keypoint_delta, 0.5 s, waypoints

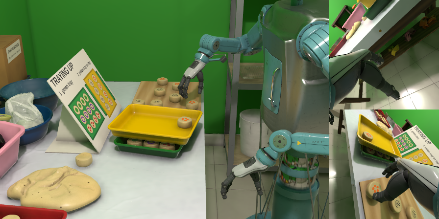R 110 586 1562, 0 100 -1, -81 -1 -59, 64, tips 15 7 124, 21 86 125, 4 86 125. L 244 753 1079, 0 100 0, 100 0 4, 96, tips 15 12 123, 21 -106 124, 4 -106 125. Base. Camera 1449, 0 39 92, 100 1 0

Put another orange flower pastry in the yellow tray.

R501523505504499505497500500t499500500i500500500m500500500 L500500500 B500500500
